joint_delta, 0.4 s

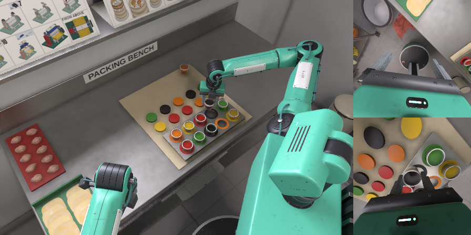R joints 55 98 -67 122 -92 77 -80, 382 -514 89, 1 0 -100, -97 -26 -1, 48. L joints 101 40 -84 116 -76 98 -102, 482 135 261, 0 0 -100, 0 -100 0, 110. Torso joints 641. Base. Camera 261 348 1083, 19 -57 -80, -94 -35 3

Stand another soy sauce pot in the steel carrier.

R485519479540486468525493 L500500500500499500500500 B500500500
